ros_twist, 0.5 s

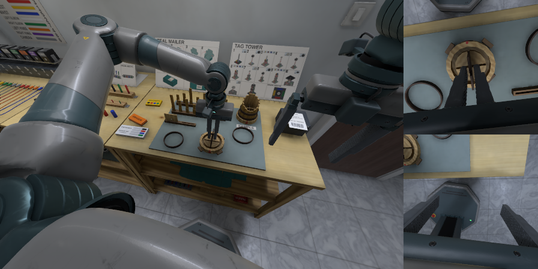R 399 -130 244, 0 0 -100, 0 -100 0, 128. L 496 129 69, 0 -1 -100, -17 98 0, 14. Base. Camera 127 29 520, 60 24 -76, 37 -93 0

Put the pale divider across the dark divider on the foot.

right_twist: {linear: {x: 0.000, y: 0.000, z: 0.000}, angular: {x: 0.00, y: 0.00, z: 0.00}}
right_gripper: {position: 0.128}
left_twist: {linear: {x: 0.004, y: 0.021, z: 0.073}, angular: {x: 0.00, y: 0.00, z: 0.14}}
left_gripper: {position: 0.025}
cmd_vel: {linear: {x: 0.000, y: 0.000}, angular: {z: 0.000}}
